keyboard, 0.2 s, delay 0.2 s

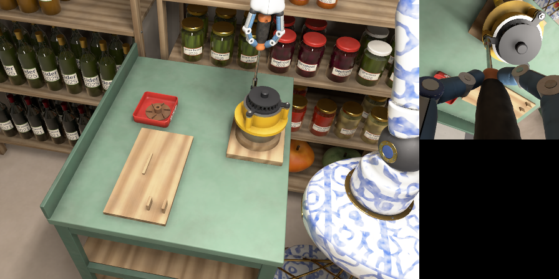R 155 559 881, -2 100 -6, -8 -6 -99, 18, tips 0 -14 146, 16 9 145, -16 9 146. Base. Camera 879, 2 73 68, 100 -3 0

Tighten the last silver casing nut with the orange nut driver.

> d1 f1 e10 x15
